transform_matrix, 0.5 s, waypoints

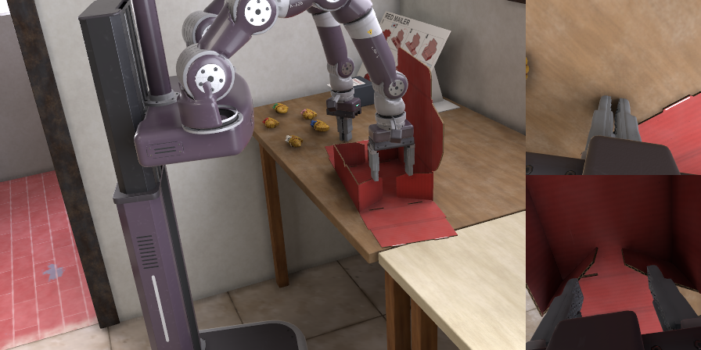R 463 -96 85, 0 1 -100, 100 6 0, 74. L 432 335 12, 1 0 -100, 74 -67 1, 8. Base. Camera 122 -1425 754, 2 90 -43, 99 -8 -11
right matrix: -0.057 0.998 0.003 0.463 0.998 0.057 0.012 -0.096 0.012 0.003 -1.000 0.085; gripper: 0.074
left matrix: 0.670 0.742 0.011 0.432 0.742 -0.670 0.003 0.335 0.009 0.006 -1.000 0.012; gripper: 0.008
base: 0.000 0.000 0.000

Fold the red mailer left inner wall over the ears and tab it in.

right matrix: -0.056 0.998 -0.009 0.463 0.998 0.056 0.006 -0.097 0.007 -0.009 -1.000 0.077; gripper: 0.076
left matrix: 0.676 0.737 0.011 0.432 0.737 -0.676 0.003 0.321 0.009 0.006 -1.000 0.011; gripper: 0.009
